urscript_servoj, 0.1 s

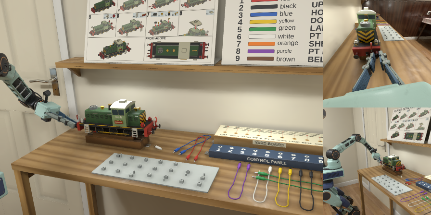R joints -23 62 2 70 -57 98 125, 565 -7 879, -8 -94 -33, -97 0 26, 15. Torso joints 273. Base. Camera -535 -928 1376, 87 38 -31, 39 -92 -5
servoj([-0.4080, 1.0884, 0.0376, 1.2294, -0.9955, 1.7052, 2.1792])
rq_move(227)
set_torso([0.273])
set_base([0.000, 0.000, 0.0000])

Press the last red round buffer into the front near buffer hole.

servoj([-0.3961, 1.0798, 0.0284, 1.2541, -1.0029, 1.6880, 2.1809])
rq_move(255)
set_base([0.000, 0.000, 0.0008])
